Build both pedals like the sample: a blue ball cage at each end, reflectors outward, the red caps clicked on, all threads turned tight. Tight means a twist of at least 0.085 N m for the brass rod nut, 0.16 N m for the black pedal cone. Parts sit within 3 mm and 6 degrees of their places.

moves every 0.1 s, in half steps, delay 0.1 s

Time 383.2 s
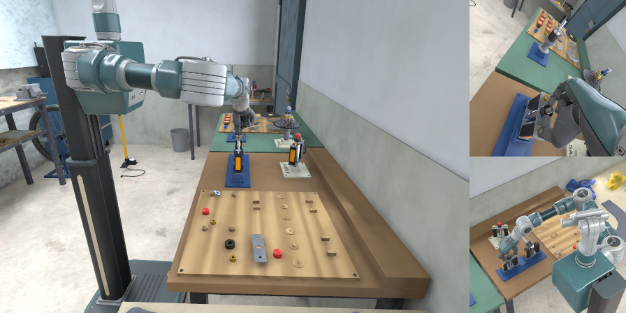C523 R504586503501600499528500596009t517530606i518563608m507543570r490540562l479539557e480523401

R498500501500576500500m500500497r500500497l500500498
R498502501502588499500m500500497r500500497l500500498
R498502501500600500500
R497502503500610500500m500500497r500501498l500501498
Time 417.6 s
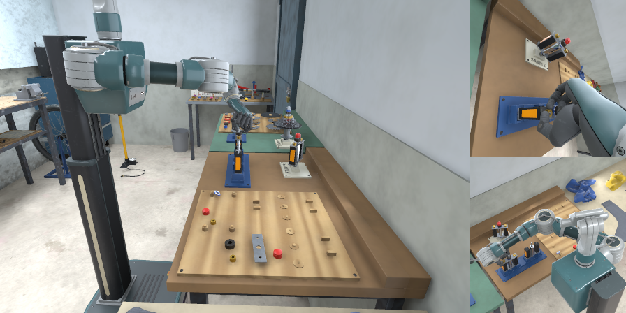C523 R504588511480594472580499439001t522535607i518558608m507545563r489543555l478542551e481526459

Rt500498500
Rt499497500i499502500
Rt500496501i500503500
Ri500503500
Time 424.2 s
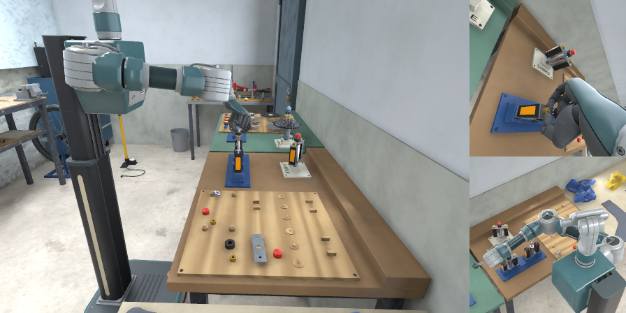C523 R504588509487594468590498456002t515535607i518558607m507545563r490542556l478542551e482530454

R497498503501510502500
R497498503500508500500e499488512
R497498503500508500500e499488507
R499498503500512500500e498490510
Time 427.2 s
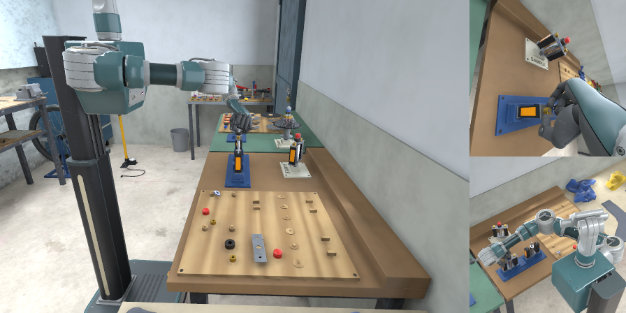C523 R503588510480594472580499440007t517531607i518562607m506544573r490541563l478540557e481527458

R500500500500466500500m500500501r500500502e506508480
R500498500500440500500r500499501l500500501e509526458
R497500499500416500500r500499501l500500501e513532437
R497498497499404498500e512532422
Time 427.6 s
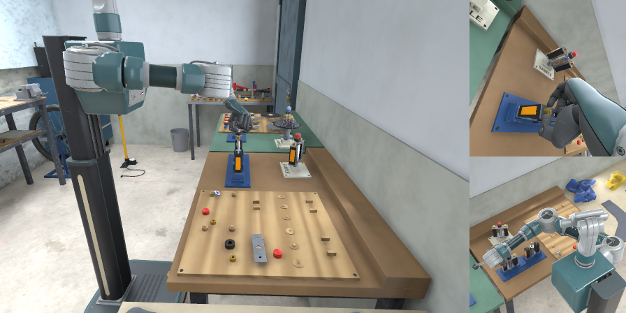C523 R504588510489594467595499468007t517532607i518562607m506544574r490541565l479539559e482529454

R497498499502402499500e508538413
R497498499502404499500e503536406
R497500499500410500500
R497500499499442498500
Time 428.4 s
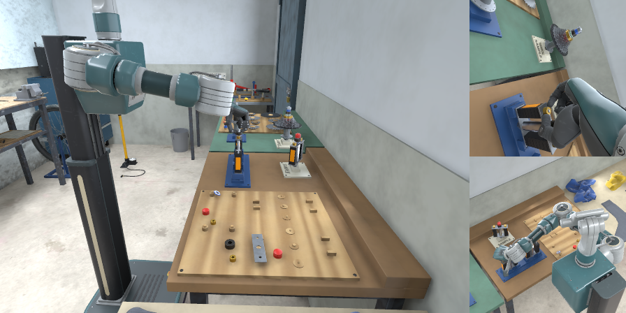C523 R505588510519594470585500553007t517531607i518562607m506544574r490540566l479539559e484535429

hold
Rt500505500i500495501
hold
Ri500495500
Rt501501498i501497498
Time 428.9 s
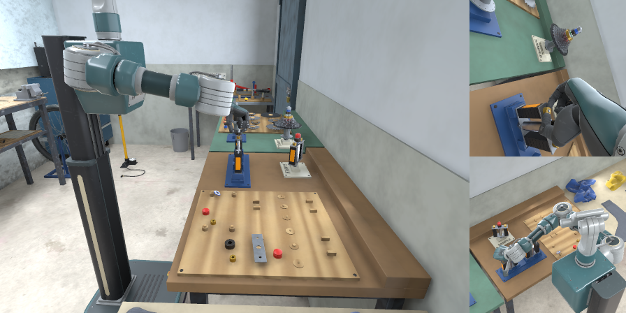C523 R505588510519594470585500552002t517534607i518559609m506544574r490540566l479539559e484535429

Rt501509494i502490493m500500498r500500498l500500498
Rt502516490i503484489m500500497r500500497
R498498501500502500500t502517490i503483489m500500497l501500497
R497498503500512500500t502518490i503482489m500500497r500500497
R497500503500522500500m500500497r500500497l501501498
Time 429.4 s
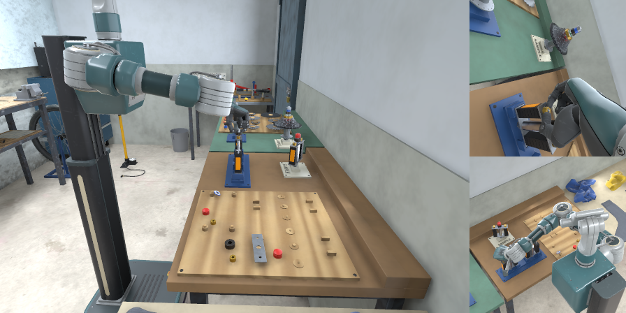C523 R505588510518594470586500551001t518535606i520558608m506544571r491540563l479539556e484535429

R497500503500526500500m500500497l500500498
R497500503500526500500t503518489i503482488m500500497r500500497l500500498
R498500501500522500500
R498500501498516501500m500500497r499501497l500501498
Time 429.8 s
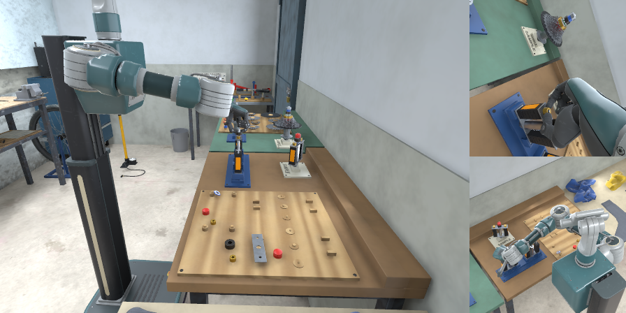C523 R504588510513594468594499535001t515535606i519558608m506544567r491540559l479540554e484537434

R498500501498510501500
R498500501500510500500m500500497l500501498
R498500501500510500500
R498500501500510500500t506518488m500501499r500501499l500501499
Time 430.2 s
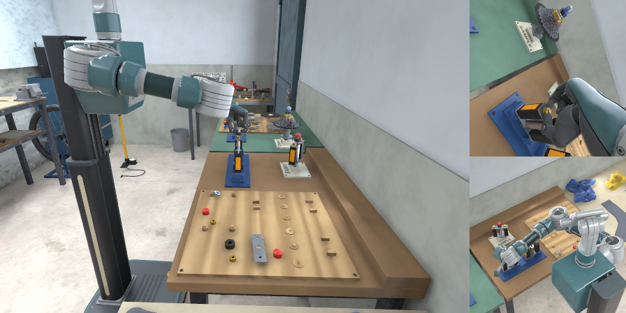C523 R504588510510594467596499527001t515535606i518558608m506544564r490541557l478541552e484538436

R498500501497510499500
R496500502497510499500
R496500502500510500500r500502499
R496500502500510500500
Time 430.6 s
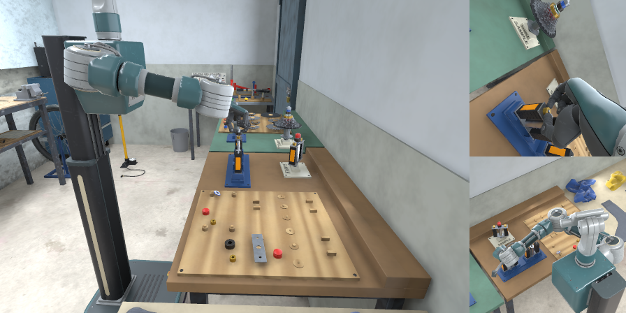C523 R504588510509593466598499521002t515535606i518558608m506545563r490542556l478542551e483538438

R496500502500510500500
R496500502500510500500
R498500501500516500500
R499500503498524501500
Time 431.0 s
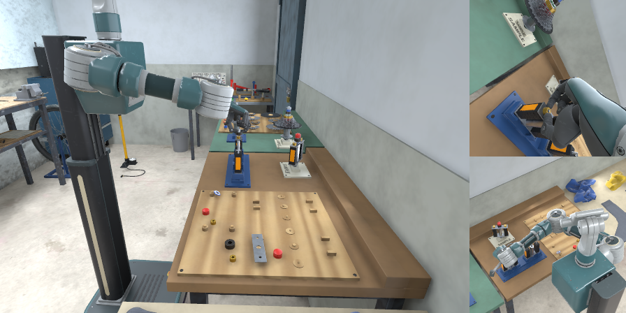C523 R504588509506594466599498514002t515535606i518558608m506545563r490543556l478542551e483539440

R497500503498528501500
R497500503500528500500
R499500503500528500500e496502524
R499500503500528500500e498494523
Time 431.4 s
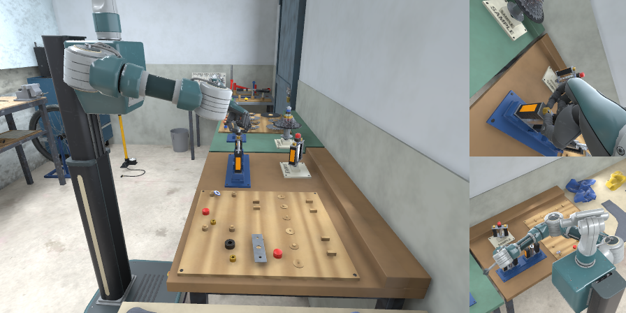C523 R504588509500594465600498495001t515535606i518557608m506545563r490543556l478542551e482541444

R499500503500528500500e502476523
R498500501500528500500e504466522
R496500502500528500500e503464525
R496498502500528500500e501466526
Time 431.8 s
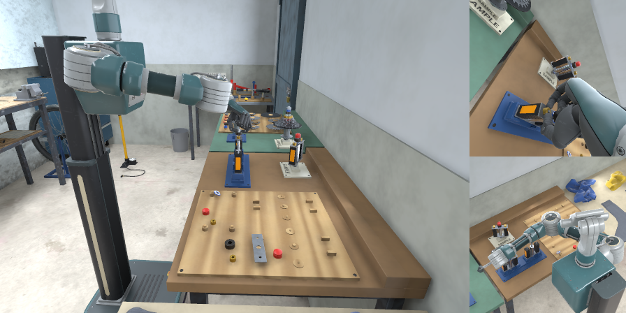C523 R504588509493594466597498475002t515535606i518557608m506545563r490543556l478542551e482537449

R497498503500522500500
R497500503500514500500e499488512
R497500503500510500500e500484509
R497500503500510500500t507519488i504483489e500484509
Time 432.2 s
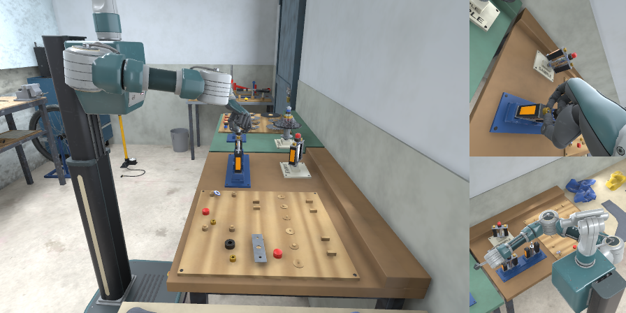C523 R504588509489594468593498462001t515535606i518558608m506545563r490543556l478542551e482533453

R497500503501510502500e499492507
R497500503501510502500
R497500503500510500500e498494510
R497500503500510500500e499490512
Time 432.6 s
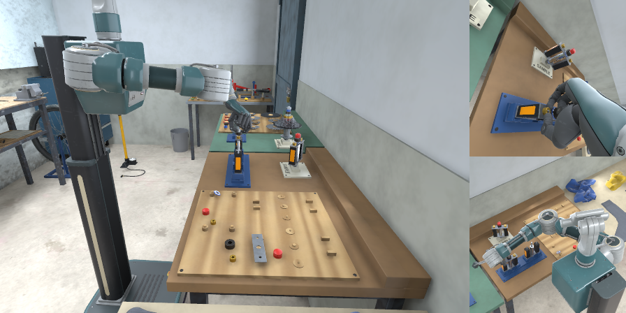C523 R504588509486594469590499456001t515535606i518558608m506545563r490543556l478542551e482531454

R497500503500508500500e499492512
R497500503500508500500e499492512
R499500503500510500500e498494510
R500500504500510500500e498492510
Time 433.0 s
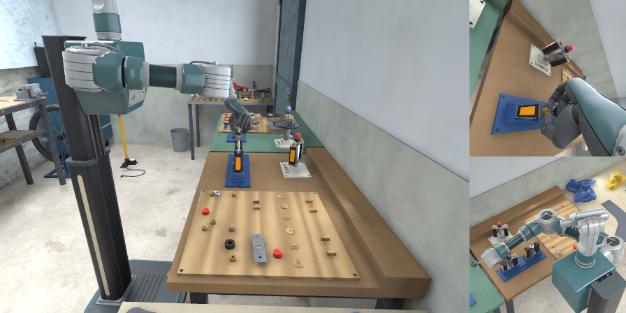C523 R504588509484594469587498450001t515535606i518558608m506545563r490543556l478542551e482529455

R498500505500510500500e497494508
R498500505500510500500e497496508
R500500504500510500500e497496508
R500500504500508500500e498494510
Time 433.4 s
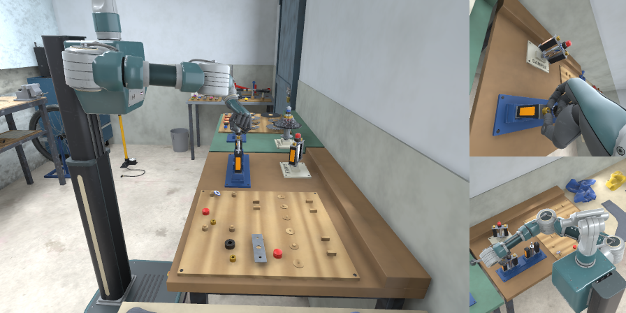C523 R503588509482594471583498444001t515535606i518557608m506545563r490543556l478542551e482528457

R500500504500508500500e498492510
R500500504500510500500t509519488i504484490e498492510
hold
hold
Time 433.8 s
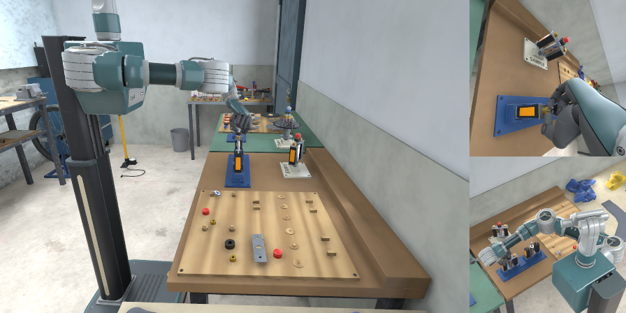C523 R503588509480594472579498439001t515535606i518557608m506545563r490543556l478542551e481526458

hold
R499500503
hold
hold
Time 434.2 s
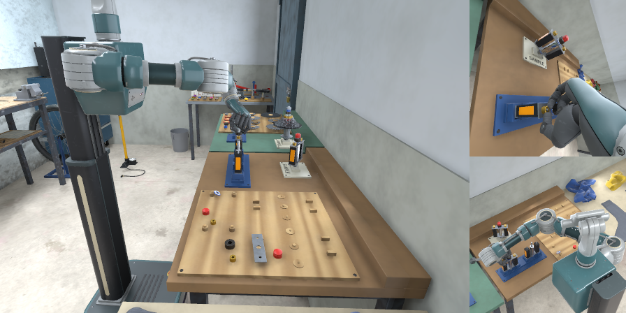C523 R503588509480594472579498439000t517536606i518557608m506545563r490543556l478542551e481526458

hold
hold
hold
R499500503
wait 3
R503500505t505516490i503486491
R505500506499502498500t502508496i501493496
Rt500499500i500499500
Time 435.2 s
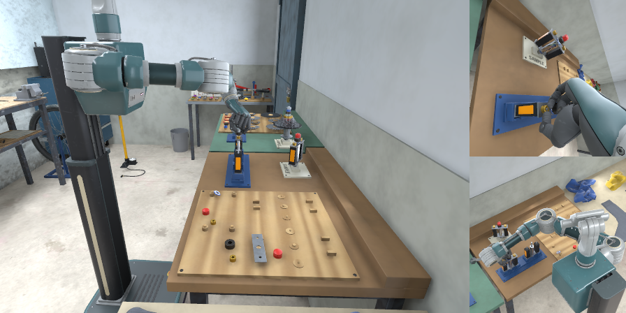C523 R502588509480594472579498439000t518536606i518557608m506545563r490543556l478542551e482526458

Ri500501500
Rt501498500i500502500
Rt502498500i500502500
Rt502497501i500502500
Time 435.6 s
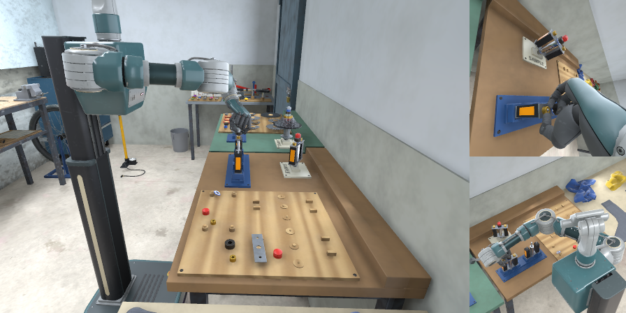C523 R503588509481594472579498438003t517534607i518559608m506545563r490543556l478542551e481526458

Ri500502499
Rt500499499
Rm500500502r500499501l500499501
R497500499t499501499m500499504r500499502l500500502
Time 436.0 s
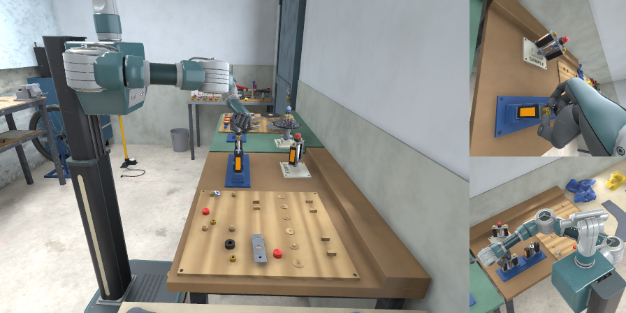C523 R503588510481594472579498438007t519531606i518562607m506545563r490543556l478542551e481526459

Rm500499507r500498506l500499503
Rt499500500m500499507r500499504
Ri500501500m500500506l501498505
R497496499t500498500i499502500m500500502r500500502
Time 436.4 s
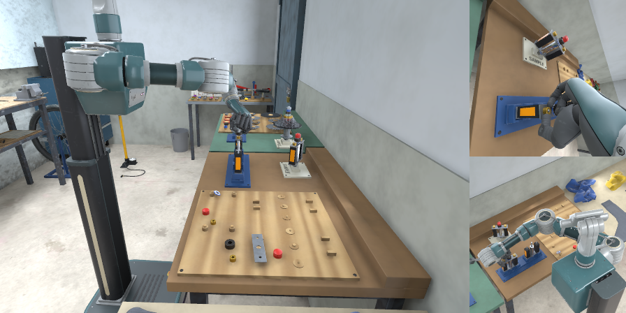C523 R503588509481594472579498438006t518532606i518562607m506543571r490541561l478541554e481526459

R497482499m500500502l501499504e502480504
R497464499500498500500r500500502e506462499
R497450495504486498500i500501500r500500502e509456481
R497446488507474497500r500500502l500500501e512454459
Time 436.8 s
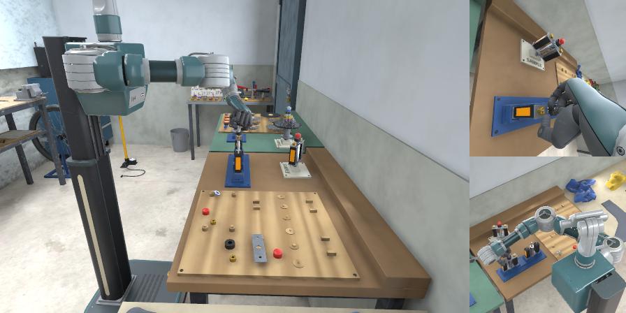C523 R503583509481594471580498439009t518530606i518564607m506543574r490541563l479539559e482522459

R496460482509468496500r500500502
R496474482509466496500
R497484484509468496500r500499501
R498490486507468497500e509498452
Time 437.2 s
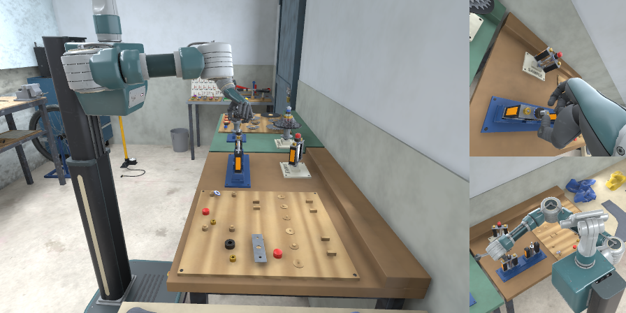C523 R503576506490596474591498459009t518530606i518565608m506543574r490541565l479539560e484514449

R498494486507468497500e509516447
R497498484510468498500
R497500484510468498500
R497500484511466499500
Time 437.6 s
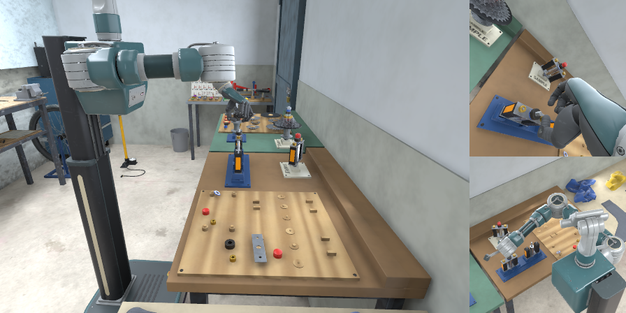C523 R503575503498598479598498481009t518530606i518565608m506543574r490540566l479539560e486515438

R496500482511464499500
R498502481511462499500
R500506480512460501500
R500510480512460501500e490504421
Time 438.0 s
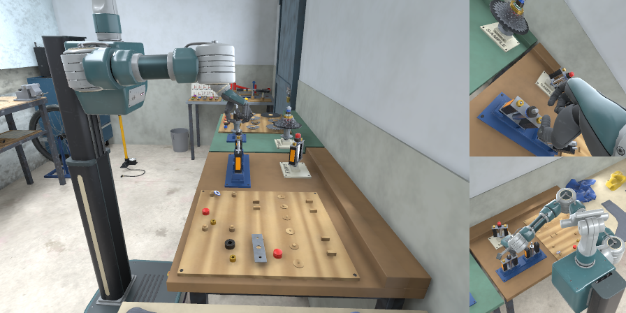C523 R503575500503599486600498508009t518530606i518565608m506543574r490540566l479539560e486515425

R498512481512462503500e486506423
R499514483512462503500e483512424
R500524485511464504500e482524433
R500530485509468505500e482524442
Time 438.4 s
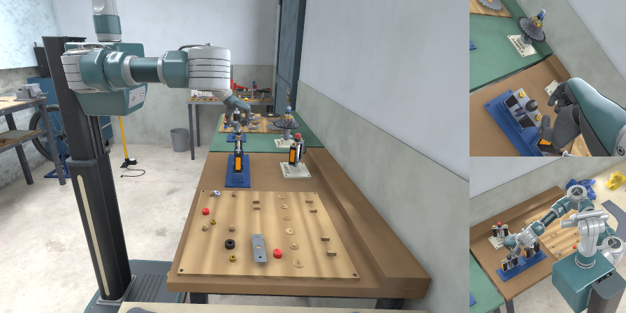C523 R503578496503600495594499535009t518530606i518565608m506543574r490540566l479539560e483517409

R498532492506478504500e487522462
R497530499503490501500e494518483
R497516503
R499506503500500500500
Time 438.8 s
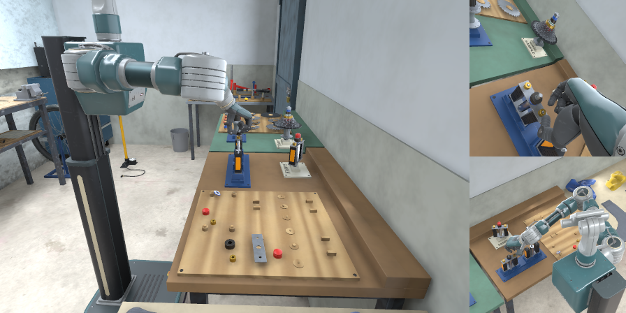C523 R503585494501600499588499547009t518530606i518565608m506543574r490540566l479539560e481521401

hold
hold
hold
hold
R497500503
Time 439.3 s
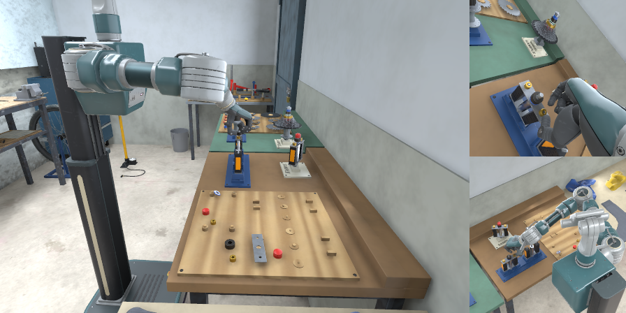C523 R504585494501600499588499547009t518530606i518565608m506543574r490540566l479539560e481521401

R498500505
hold
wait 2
R498502501
R498504501500498500500
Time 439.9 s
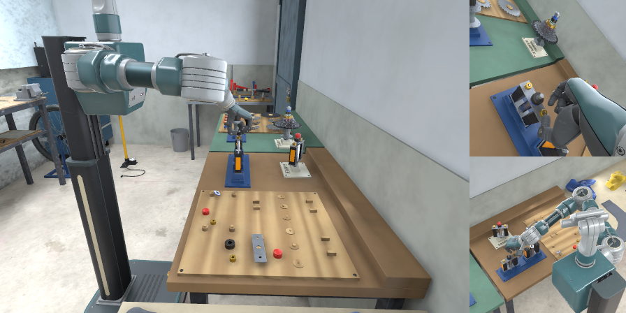C523 R504585495501600499588499547009t518530606i518565608m506543574r490540566l479539560e481521401

R498508501
R498510501
R497512503
R497512503
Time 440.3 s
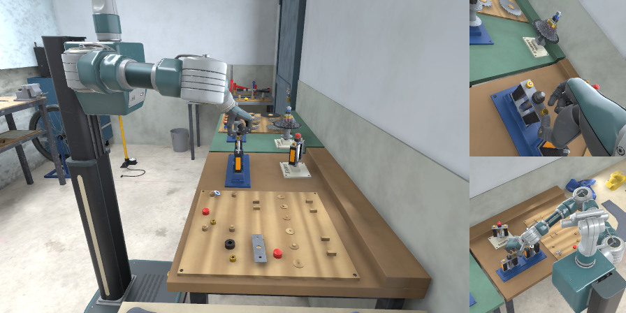C523 R504586494501600499588499548009t518530606i518565608m506543574r490540566l479539560e481522401

R497510503
hold
hold
hold
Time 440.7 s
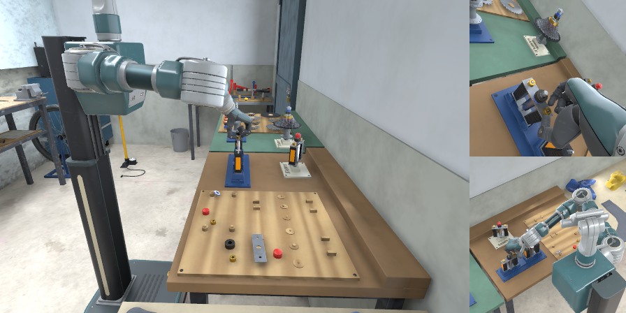C523 R503588495501600499588500548009t518530606i518565608m506543574r490540566l479539560e481524401

R498500501t500505500i500495500
hold
Ri501495500
Rt500497500i501495500
Ri501495500
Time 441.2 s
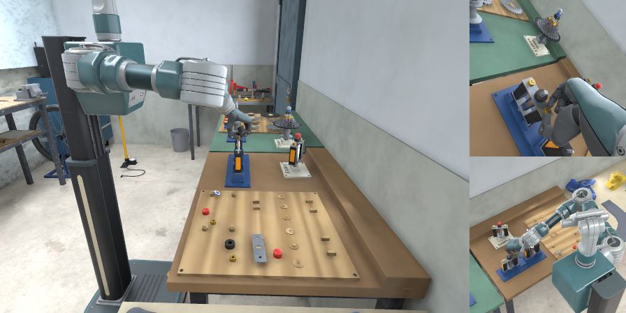C523 R503588494501600499588499548003t518533606i518560608m506543574r490540566l479539560e480524401

Rt500501499i500498499
Rt501510496i501492495m500500498r500500498l500500498
Rt502516492i503486490m500500497r500500497l501500497
Rt502517491i504484489m500500497r500500497
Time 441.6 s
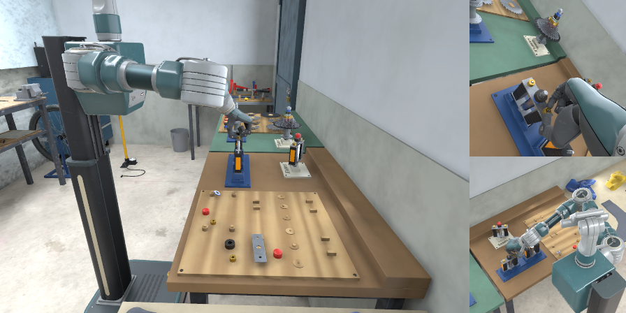C523 R504588494501600499588500548002t518534605i518557608m506543573r490540565l479539558e481524401

Rt502517491i504482489m500500497r500500497l501501497
Rt502518490i504482488m500500497r500500497
Rm500500497r500500497l500500498
Rm500500497r500500497l500500498
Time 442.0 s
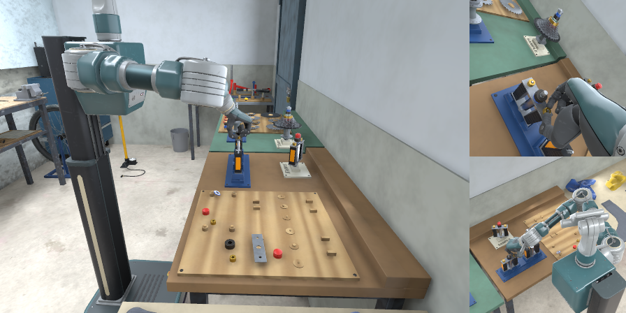C523 R503588494501600499588499548001t518534606i518558608m506543569r490540561l479540555e481524401

hold
Rm500500497r500501498l500501498
hold
R499500503500502500500
R498500501500512500500m500501498r499501499l500501499
